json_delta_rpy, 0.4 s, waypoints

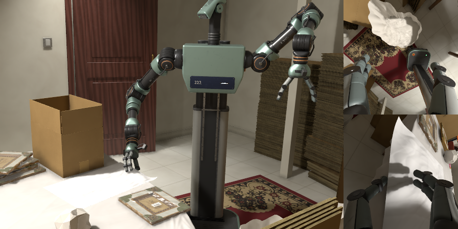R 430 -367 -4, 77 18 -62, 64 -32 70, 55, tips 0 -37 145, 12 35 147, -12 35 147. L 416 357 387, 1 1 -100, -1 -100 -1, 126, tips 0 75 145, 12 -74 147, -12 -74 147. Camera 2016 -19 679, -97 -10 -24, -11 99 3

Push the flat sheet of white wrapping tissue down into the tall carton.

{"right": {"position": {"x": -3.7, "y": 2.0, "z": 3.7}, "grip": 0.32, "thumb": {"thumb_x": 0.0, "thumb_y": 7.9, "thumb_z": 0.0}, "index": {"index_x": 0.0, "index_y": -7.5, "index_z": 0.0}, "middle": {"middle_x": 0.0, "middle_y": -7.8, "middle_z": 0.0}}, "left": {"position": {"x": 0.2, "y": 0.0, "z": -0.2}}}
